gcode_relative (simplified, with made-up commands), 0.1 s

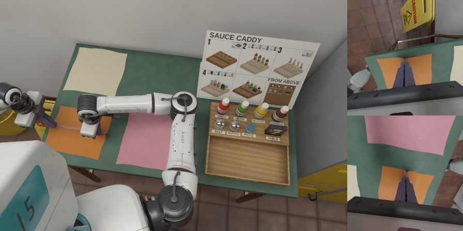R 446 -64 856, 7 12 -99, -86 51 1, 2. L 542 100 857, -7 -12 -99, 86 -51 0, 2. Base. Camera 13 -212 1838, 36 -15 -92, -36 -93 1

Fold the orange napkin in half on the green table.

T1 G91 G1 X-3.7 Y0.5 Z7.8 A-0.1 B0.3 C0.0 S5.1
T2 G91 G1 X-3.4 Y0.3 Z8.1 A0.0 B0.0 C0.0 S0.0
